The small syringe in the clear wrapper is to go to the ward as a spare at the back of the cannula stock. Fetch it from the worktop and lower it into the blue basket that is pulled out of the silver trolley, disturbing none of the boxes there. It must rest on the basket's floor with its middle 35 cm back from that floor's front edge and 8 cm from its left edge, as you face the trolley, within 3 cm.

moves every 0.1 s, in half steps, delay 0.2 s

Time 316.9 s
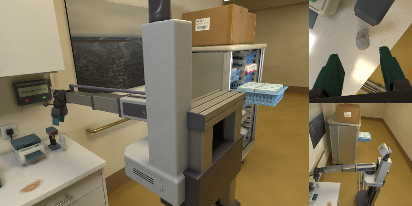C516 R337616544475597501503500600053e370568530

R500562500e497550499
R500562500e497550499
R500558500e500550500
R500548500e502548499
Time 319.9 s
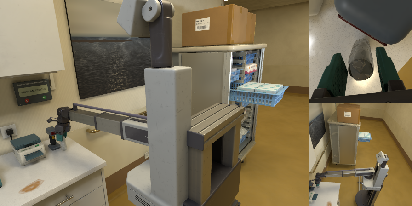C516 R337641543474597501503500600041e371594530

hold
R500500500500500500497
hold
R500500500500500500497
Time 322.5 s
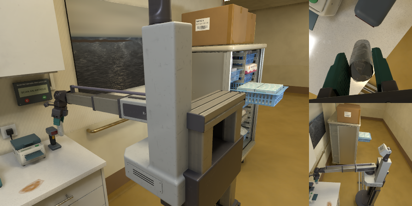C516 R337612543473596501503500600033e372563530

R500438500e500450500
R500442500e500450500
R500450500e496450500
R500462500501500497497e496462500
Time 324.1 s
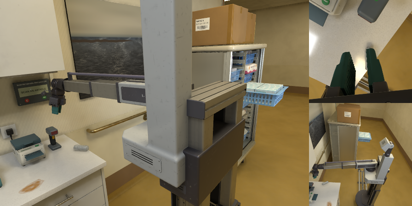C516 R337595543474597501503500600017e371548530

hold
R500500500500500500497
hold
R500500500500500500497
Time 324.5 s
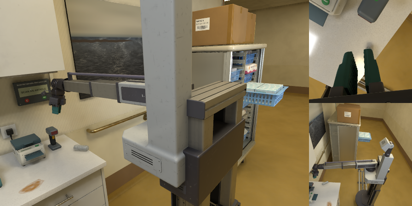C516 R337595543474597501503500600011e371548530

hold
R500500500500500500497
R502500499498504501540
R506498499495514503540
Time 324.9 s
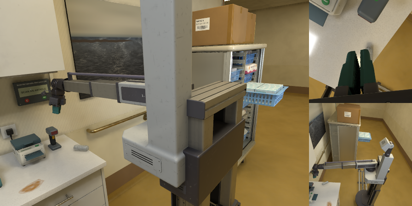C516 R337595543474597501503500600001e371548530

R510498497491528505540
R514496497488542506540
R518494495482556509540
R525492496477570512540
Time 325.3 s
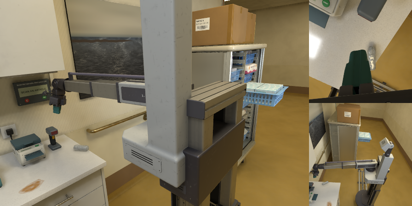C516 R338595543472596500515504599002e374548529

R527492495472578515540
R529492496470582516500
R529490494467580515500
R529490496465580516500
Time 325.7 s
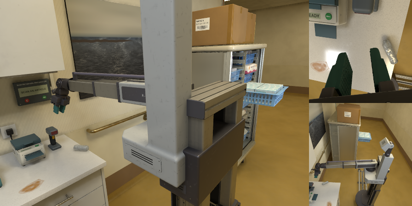C516 R343594542464593500557522579038e382548528

R529488496464580514500
R530490498463580515500
R529488499461578516500
R529488499459576517500
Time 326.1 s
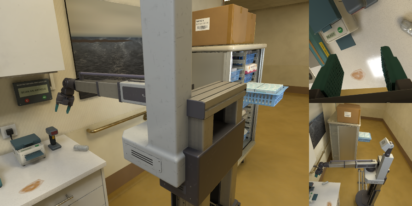C516 R349592541455589501585542532056e392548526

R530488501458576515500
R531486500456576516500
R532486501454574515500
R532486501453574517500
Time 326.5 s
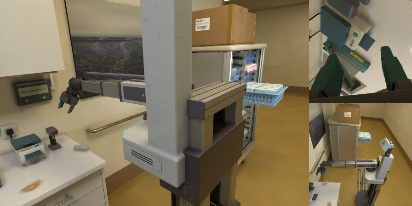C516 R354590541447585503581552474056e402548524

R532486501452574516500
R533486503450572517500
R531484504450570517500
R532486506449568519500
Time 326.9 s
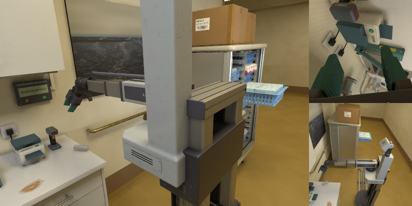C516 R361587541439579505550543425056e411548523

R531486504451564518500
R529488503456556516500
R522488504466546513500
R517492503473532509500
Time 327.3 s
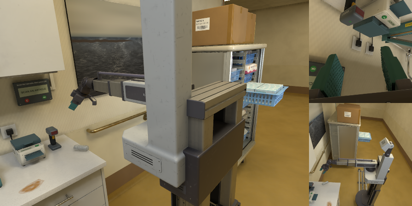C516 R367584542433573508506517402056e420549521

R510494502481522507500
R505496502
hold
hold
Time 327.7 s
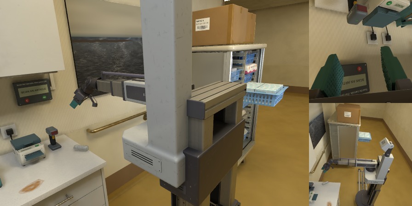C516 R370583542430570511485500401056e423549521

R500500500
hold
R500504500
R500510500
R500520500e499518498
R500530500e499530498
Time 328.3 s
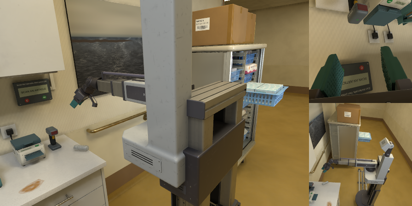C516 R370583543430570511485500401056e423549521

R500542500e499540498
R500550500e497548499
R500558500e496550500
R500566500e494550501
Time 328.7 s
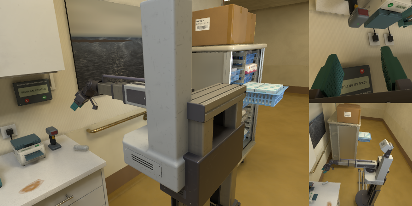C516 R370589543430570511485500401056e423556521

R500564500e494550501
R500560500e497550499
R500560500e497550499
R500558500e500550500
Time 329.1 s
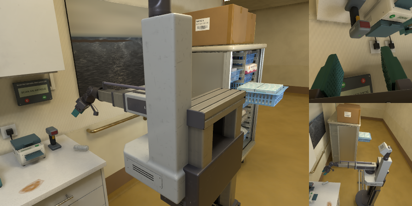C516 R370600543431572511485500401056e422566521

R500558500e500550500
R500558500e500550500
R500558500e500550500
R500558500e500550500
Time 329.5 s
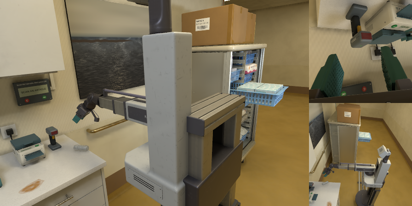C516 R370610543431572511485500401056e422576521

R500558500e500550500
R500558500e500550500
R500560500e498550501
R500558500e500550500
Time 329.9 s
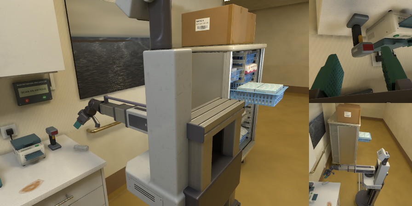C516 R370620543431572511485500401056e422586521

R500558500e500550500
R500558500e500550500
R500560500e498550501
R500560500e498550501
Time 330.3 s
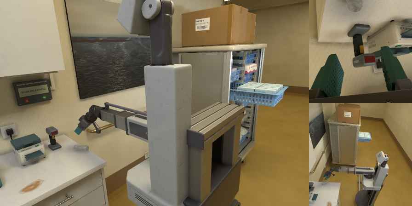C516 R370630543431572511485500401056e422596521

R500558500e500550500
R500556500e500550500
R500552500e502550499
R500544500e504548500
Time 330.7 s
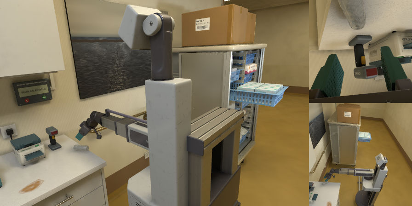C516 R370640543431572511485500401056e422606521

R500532500e504534498
R500518500e502518499
Re500504500
hold
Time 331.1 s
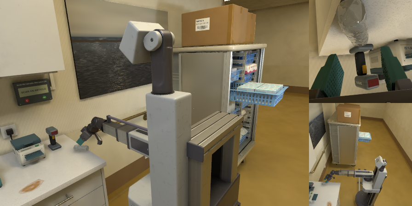C516 R370648543430570511485500401056e423614521

hold
R500502500
R500514500e500514500
R500532500e500532500
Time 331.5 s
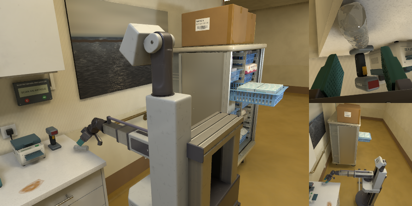C516 R370648543430570511485500401056e423614521

R500546500e500544500
R500550500e500548500
R500540500e500540500
R500522500
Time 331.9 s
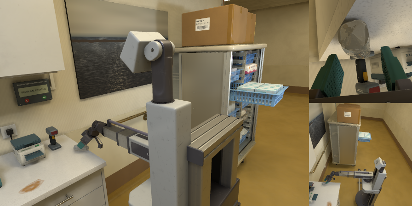C516 R370655543430570511485500401056e423621521

hold
hold
hold
R500502500
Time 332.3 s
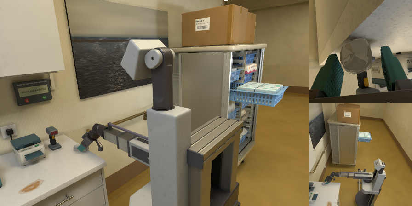C516 R370658543430570511485500401056e423624521

hold
R500502500500500500497
hold
hold
hold
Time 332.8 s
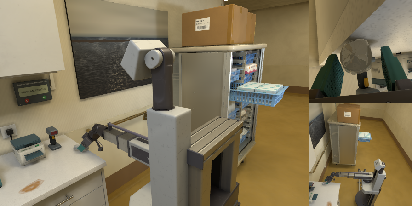C516 R370658543430570511485500401056e423624521

R500500500500500500497
hold
R500500500500500500497
hold
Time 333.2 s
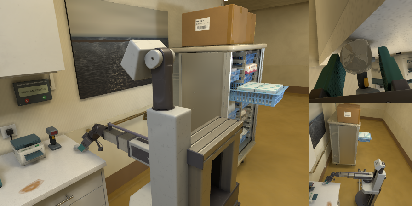C516 R370658543430570511485500401050e423624521

R500500500500500500497
hold
R500500500500500500497
hold
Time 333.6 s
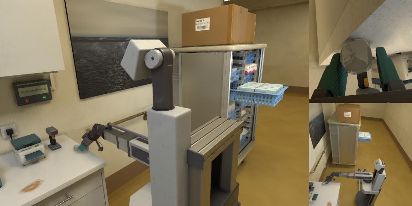C516 R370658543430570511485500401044e423624521

R500500500500500500497
hold
R500500500500500500497
hold
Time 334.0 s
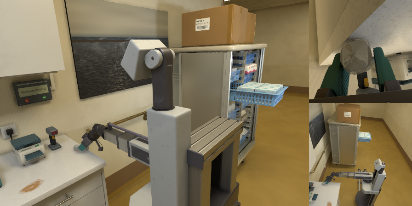C516 R370658543430570511485500401038e423624521

R500500500500500500497
hold
hold
hold
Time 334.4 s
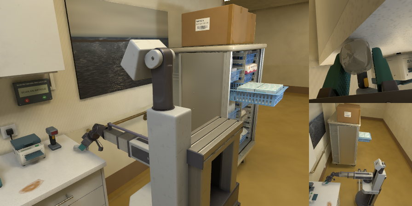C516 R370658543430570511485500401033e423624521

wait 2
R500496500
R500484500e500484500
R500468500e500468500
R500450500e502456499
R500438500e506450499
R502438499e504450500
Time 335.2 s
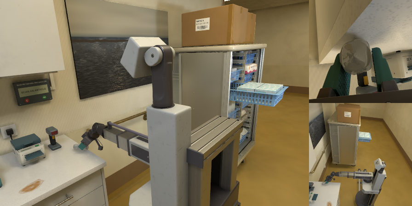C516 R370654543430570511485500401033e423619521

R500440500e504450498
R500446500e500450500
R500458500e494452501
R500476500e496470500
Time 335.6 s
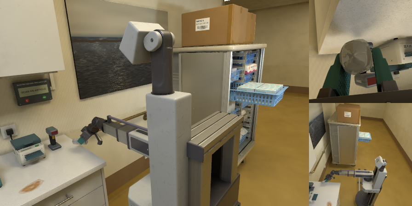C516 R370644542429569511485500401033e423609520

hold
hold
hold
hold
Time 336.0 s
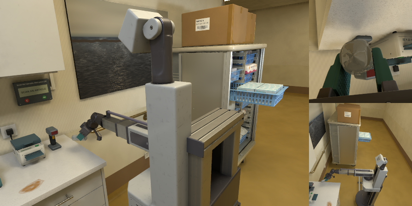C516 R370640543430570511485500401033e423605521

R499500498508492498500
R500500496517482498500
R499500494529472494500
R498500492538462494500
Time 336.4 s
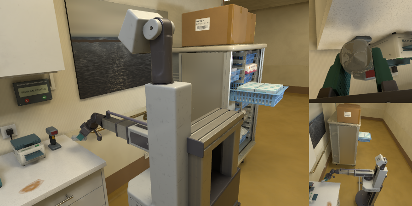C516 R370640542430571511490505401033e423605520

R495500491548452493500
R495500491554444492500
R496500488558442490500
R496500488559440492500
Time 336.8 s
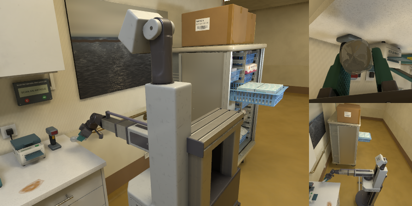C516 R369640541430571511520534408033e422605519

R496500488559440492500
R497500490559440492500
R496500488561440491500
R496500488561440491500
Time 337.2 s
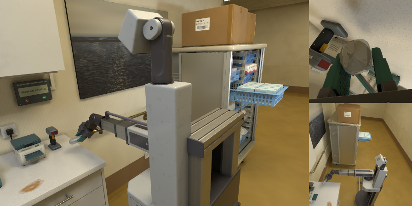C516 R369640538430571511554562443033e422605517

R495500489561440491500
R495500489558440490500
R496500488558440490500
R496500488558440490500
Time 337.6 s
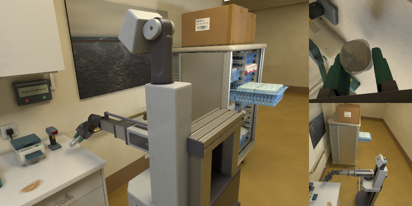C516 R368640536430571511571570496033e421605515

R496500488559440492500
R495500489561438491500
R497500490561438491500
R497500490559440492500
